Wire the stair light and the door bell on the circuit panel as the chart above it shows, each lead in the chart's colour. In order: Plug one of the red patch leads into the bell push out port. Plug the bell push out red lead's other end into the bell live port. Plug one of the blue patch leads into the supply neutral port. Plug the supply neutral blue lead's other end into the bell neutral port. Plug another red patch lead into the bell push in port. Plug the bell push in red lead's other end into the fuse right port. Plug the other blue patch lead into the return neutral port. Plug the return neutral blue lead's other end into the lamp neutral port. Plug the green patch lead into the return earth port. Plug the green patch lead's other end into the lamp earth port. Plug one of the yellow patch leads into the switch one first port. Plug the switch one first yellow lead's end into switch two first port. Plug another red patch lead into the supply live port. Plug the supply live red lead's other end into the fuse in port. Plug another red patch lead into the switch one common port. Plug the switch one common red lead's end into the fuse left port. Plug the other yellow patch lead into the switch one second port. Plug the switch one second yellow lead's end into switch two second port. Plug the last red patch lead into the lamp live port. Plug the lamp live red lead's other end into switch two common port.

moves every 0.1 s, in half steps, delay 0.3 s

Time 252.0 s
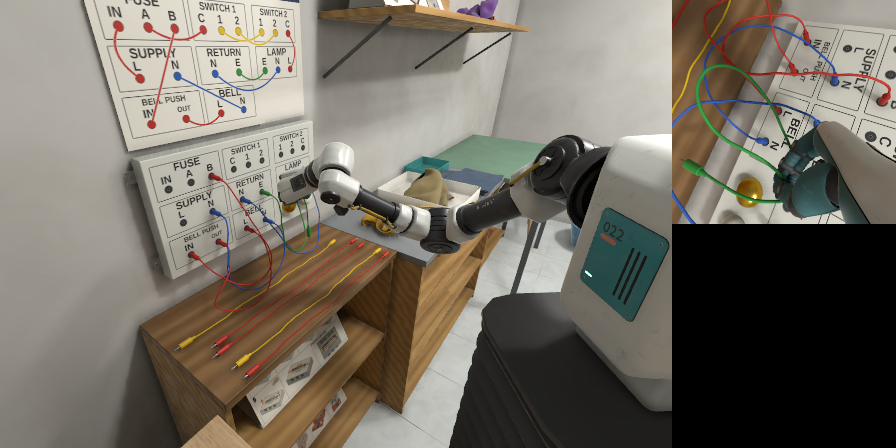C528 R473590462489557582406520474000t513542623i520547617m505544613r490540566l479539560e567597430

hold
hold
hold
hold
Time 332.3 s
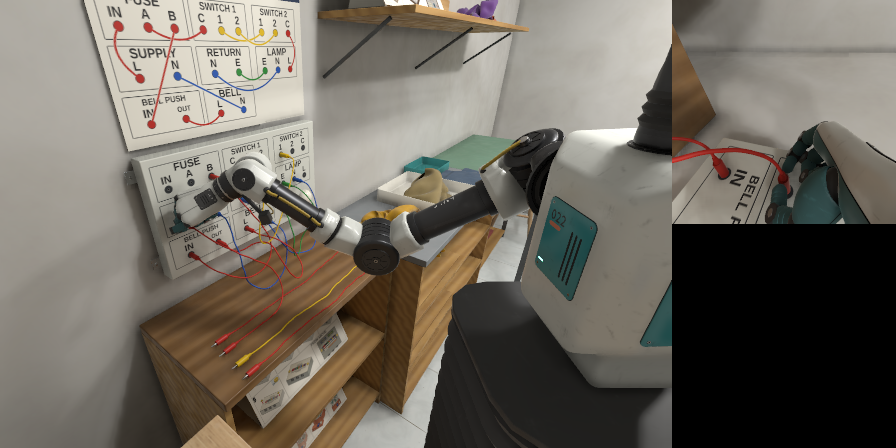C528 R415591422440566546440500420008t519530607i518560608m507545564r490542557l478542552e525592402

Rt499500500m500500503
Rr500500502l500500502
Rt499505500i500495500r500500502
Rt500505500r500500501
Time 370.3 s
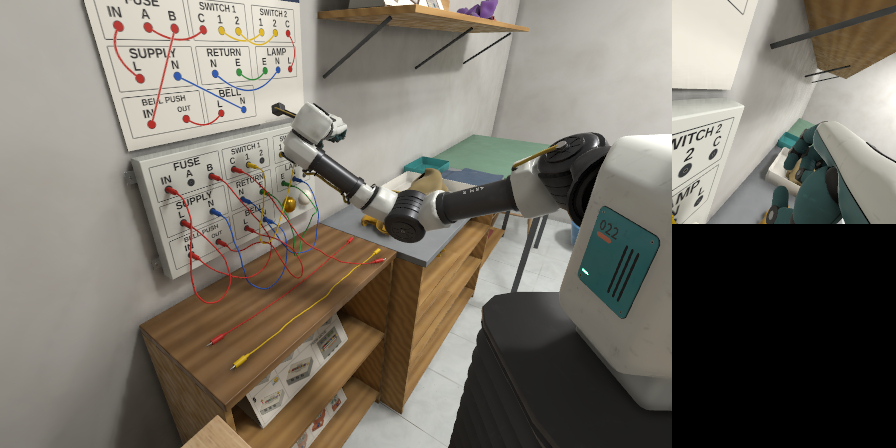C528 R493559490493580559543449574010t517529607i518564608m506544574r490541566l478539560e545584423

R526566481490484467500
R533584476487480458500
R538596472484476452500
R542602471484474450500
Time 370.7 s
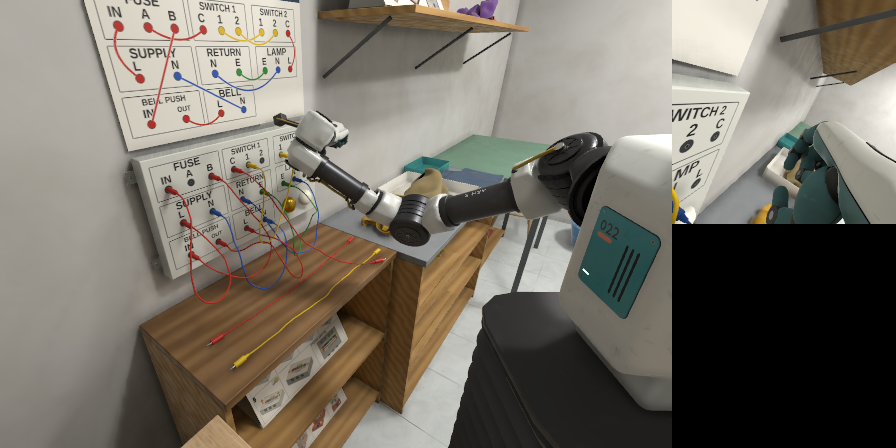C528 R496567488500583556531447579010t517529607i518564608m506544574r490541566l478539560e551590424

R546604471484474450500
R548604469482474450500
R550604468480476449500
R554606466478476449500
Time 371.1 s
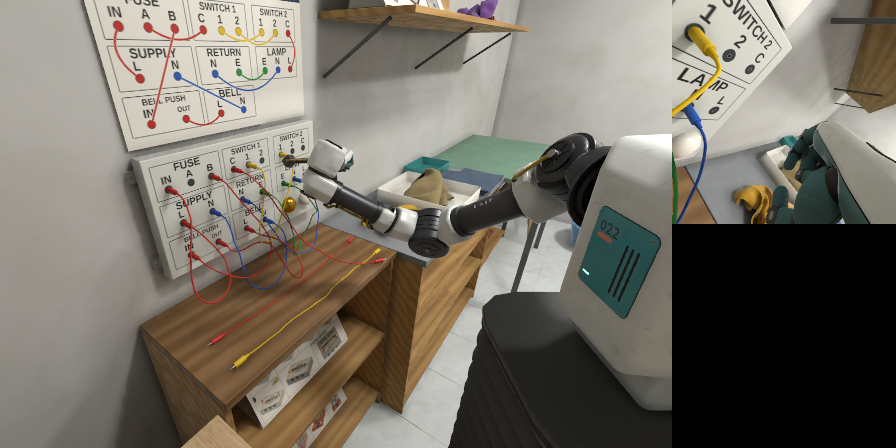C528 R504587482520585548499451587010t517529607i518564608m506544574r490541566l478539560e565600425

R559606465478478449500
R567608462476482451500
R569606460475488457500
R562600469479494469500
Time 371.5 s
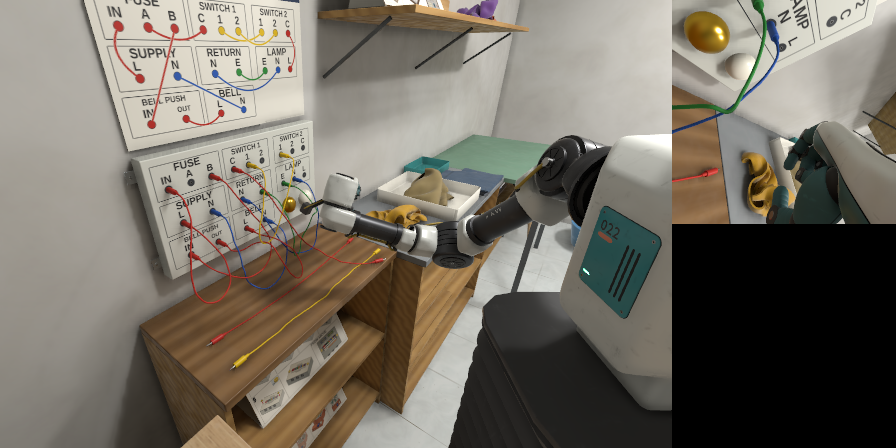C528 R514607477539582543472466590010t517529607i518564608m506544574r490541566l478539560e575605424

R551592480486498480500
R531578492493500489500
R516562500
R506536501
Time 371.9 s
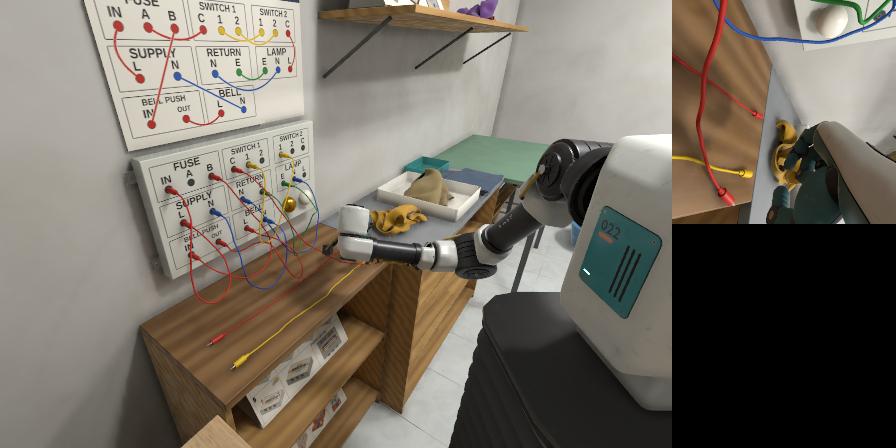C528 R528628470558573535457492590010t517529607i518564608m506544574r490541566l478539560e587611421

R502510500500500502500
hold
hold
R500496498
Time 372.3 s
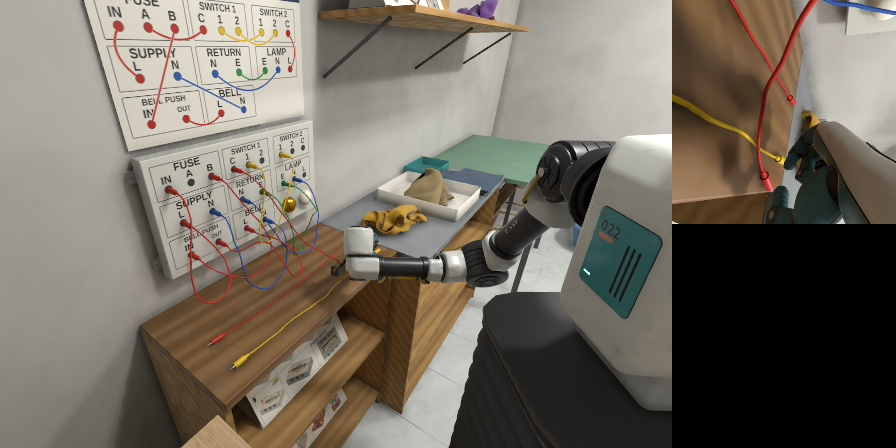C528 R532642469562571533457497590010t517529607i518564608m506544574r490541566l478539560e592613418

R506500501502500496500
R513508506505500491500
R519516508508502487500
R519522508506502487500
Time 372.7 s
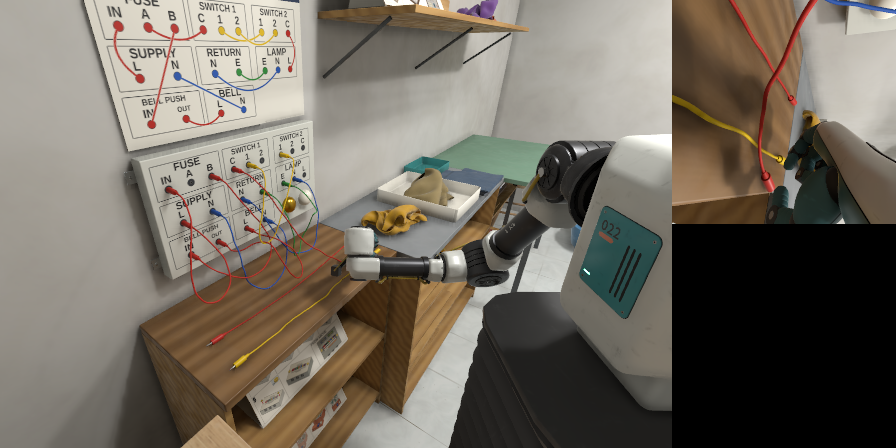C528 R532642469562572533457496590010t517529607i518564608m506544574r490541566l478539560e592613418

R515522506503500490500
R512518501
R508512499
R504506498
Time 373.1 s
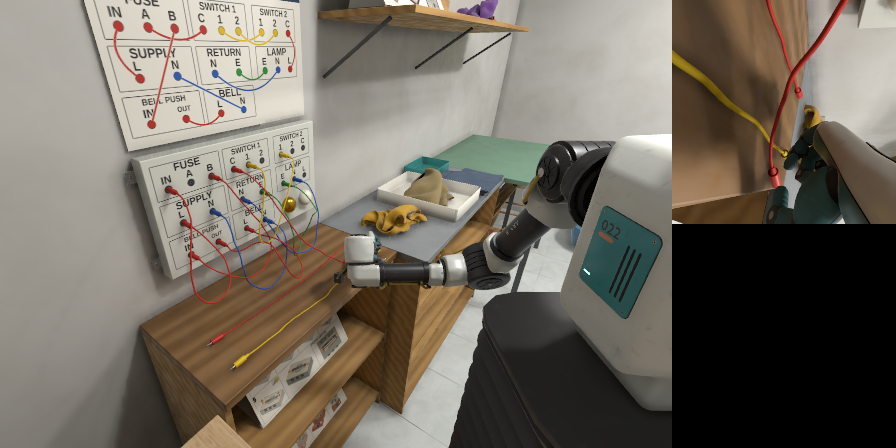C528 R536646471568565534457497590010t517529607i518564608m506544574r490541566l478539560e592614417

hold
hold
R500498500t501500500
hold
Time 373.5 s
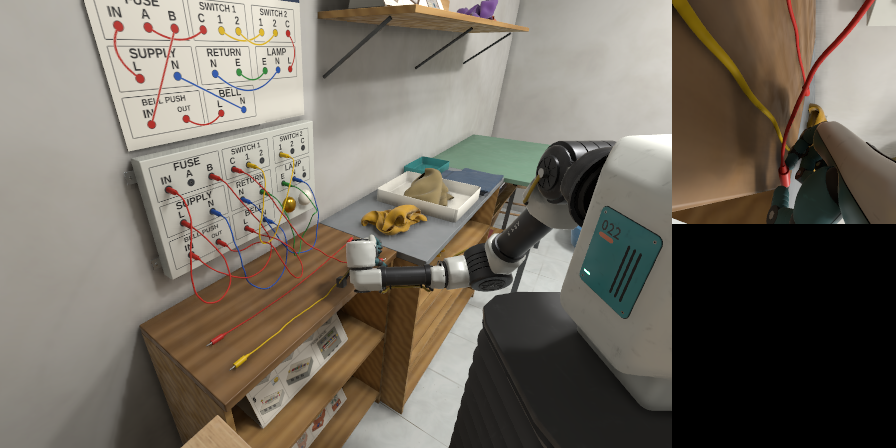C528 R537648471568564535457497590010t517529606i518564608m506544574r490541566l478539560e593615416

hold
Rt502500500
Rt502505500i501495500
Rt501505500
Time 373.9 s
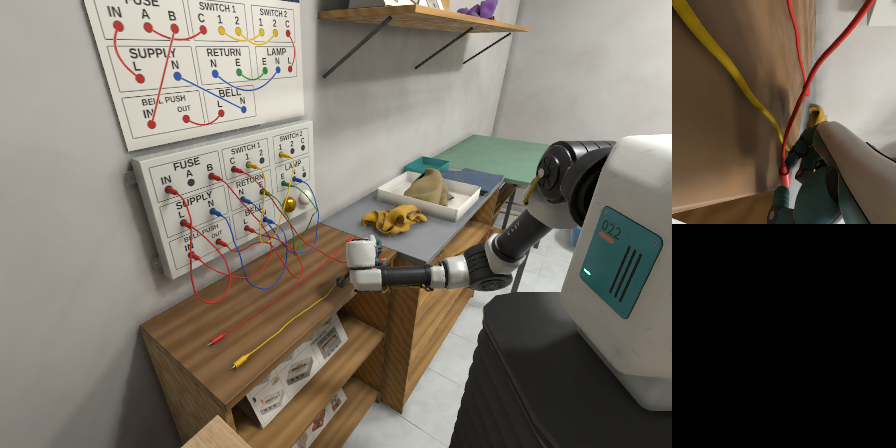C528 R537648471568564535457497590010t517529606i518564608m506544574r490541566l478539560e593614416

Ri501495500
Ri500495500
Ri500495500
Rt500499500i500499499
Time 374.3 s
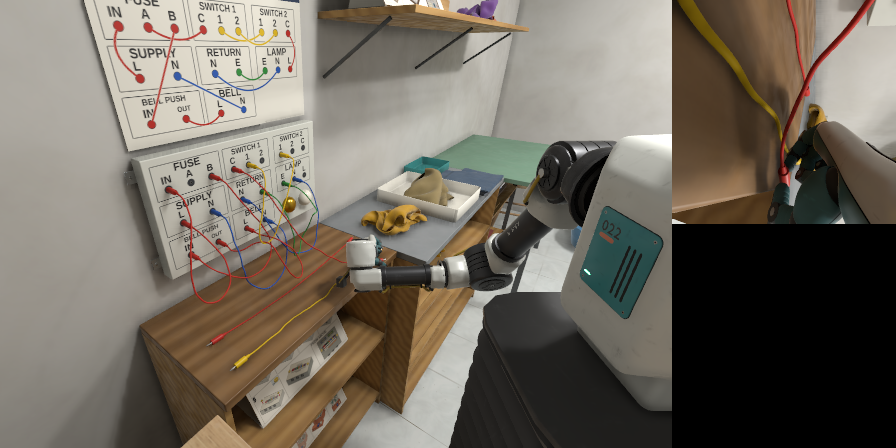C528 R537648471568564535457497590004t517533606i518561608m506544574r490541566l478539560e593614416

Rt501501499i501497498l500500499
Rt501504498i501494497m500500497r500500497l500500497
R502496496t501505498l501500497
R500480498i501494497m500500497r500500497
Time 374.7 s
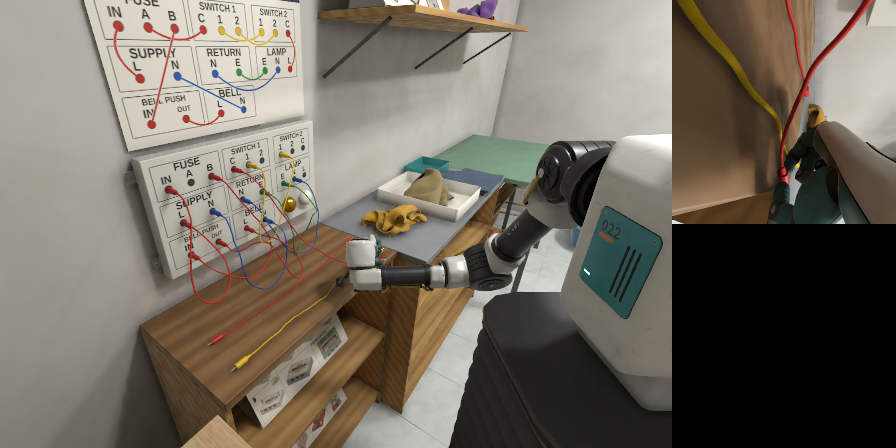C528 R537648472568564535457497590003t517533606i518558608m506544574r490541566l478539560e593614416

R500460498i501494497m500500497r500500497l501501498
R496434496502498500500t500503499i501496498m500500497l501500498
R489416491500492500500t500502499i501497499m500500497r500500497l500500498
R466402478498476500500m500500497r500501498l500500498
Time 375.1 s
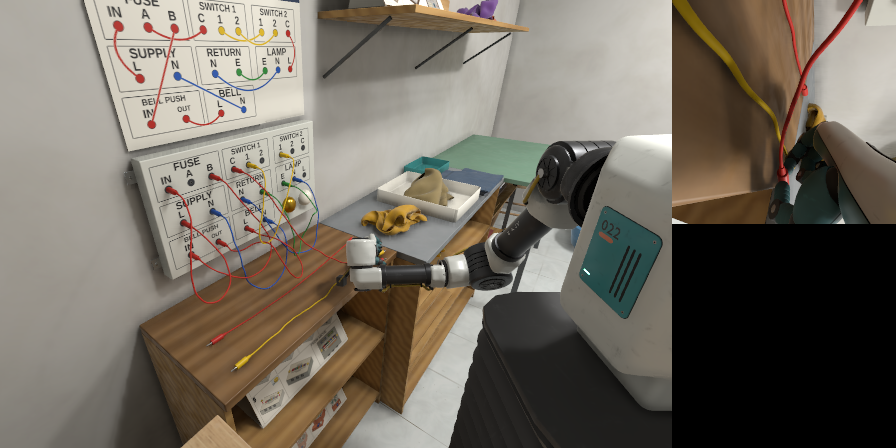C528 R537646471568564535457497590002t518534606i518557608m506544571r490540563l479539557e593614416

R444398463498462500500
R429398453498452500500l500501499
R424402449498446500500i500496498
R418406446498444500500t500503499r499501499
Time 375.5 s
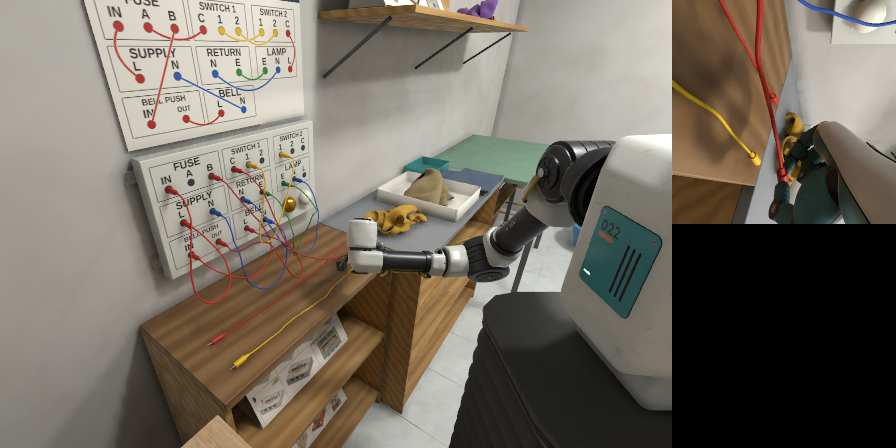C528 R532629469564565542447497585002t518534606i519557608m507544567r491541560l479540554e593612421

R418410444498444500500t500504498i500495497m500501499r499501498l500501499
R416412444498444500500i501494497m500501498l500501498
R414414441498444500500t500505498m500501498r500501498
R413416439498442502500t501506497i502493496m500500498r500501498
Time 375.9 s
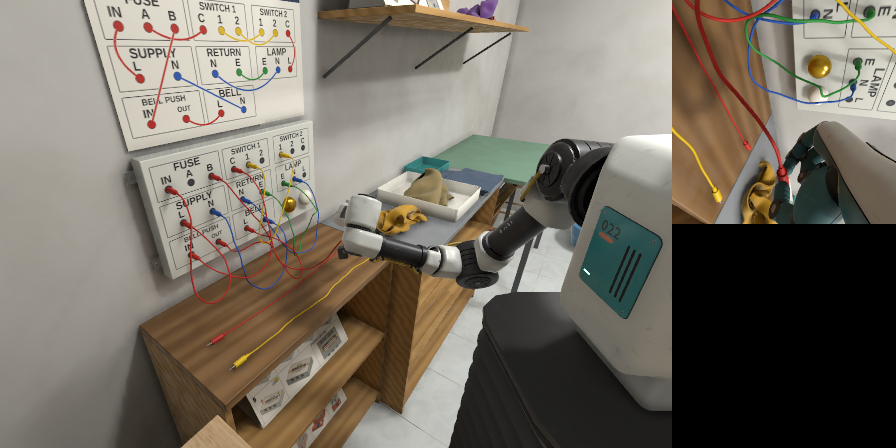C528 R513608458541566563417499555002t518534606i518557608m507544566r490542559l479541553e582613414

R413420439498442502500l500500499
R412422441500444502500i501493496m500500499
R410424441500444500500
R411428439500444500500
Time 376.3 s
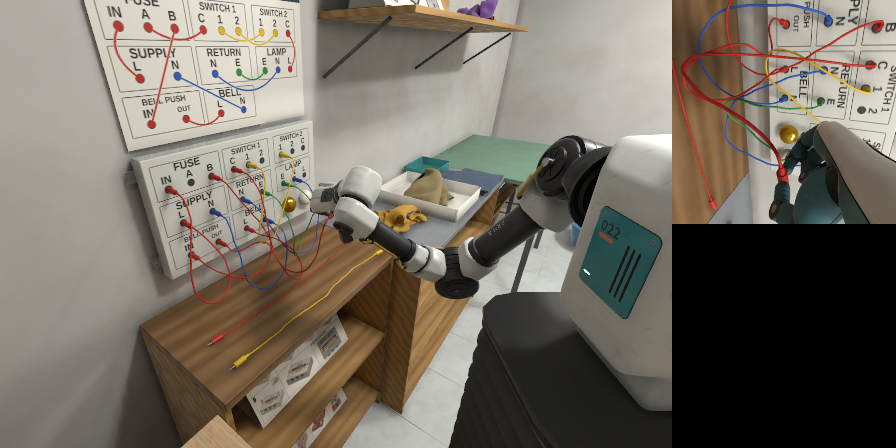C528 R497594448517566573403499523002t518534606i519557608m507545564r490543557l478542552e571613408

R408430441500444500500
R404434442500442502500
R402438444502442502500
R397446448502442500500
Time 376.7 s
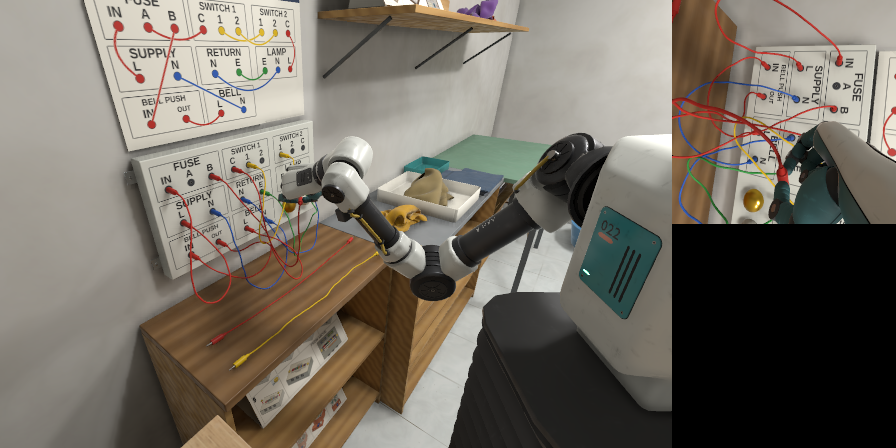C528 R474577435484566573402499480002t518534606i518557608m507545563r490543556l478542551e551605399

R391454455500442500500
R383470468500442500500
R381486486500446500500
R392502507500458500500
